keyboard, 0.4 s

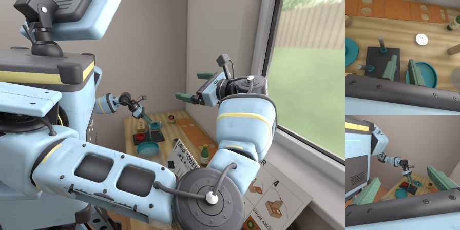R 58 145 582, -68 7 73, 65 -41 65, 110. L -151 484 1022, 65 76 6, 10 -1 -100, 27. Base. Camera 641, -1 40 92, 100 1 0

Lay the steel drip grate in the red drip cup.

L> d77 f36 s30 z62
